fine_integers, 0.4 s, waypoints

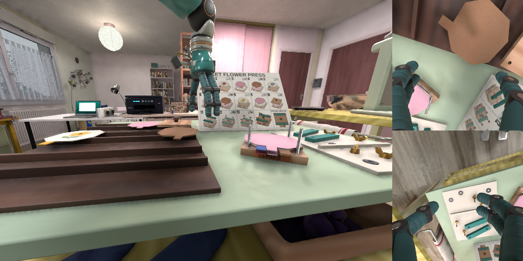R 404 -420 996, 0 0 -100, -1 100 0, 60, tips 0 -39 145, 12 38 146, -12 38 146. L 573 32 900, 0 0 -100, 88 48 0, 123, tips 0 71 146, 12 -70 147, -12 -70 147. Base. Camera 184 9 924, 97 9 -23, 9 -100 0
40354,-42035,99563,226,-31413,26,5998,0,-3911,14520,1152,3797,14637,-1151,3797,14637,57280,3163,89984,-16051,-26992,1,12347,0,7081,14567,1152,-6954,14707,-1151,-6998,14662,0,0,0

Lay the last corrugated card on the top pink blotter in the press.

40348,-42029,99592,226,-31415,30,6039,0,-3878,14530,1151,3756,14649,-1152,3756,14649,59054,8096,89924,-5816,-30836,-65,12343,0,7081,14563,1151,-6937,14710,-1151,-6989,14670,5,-6,0
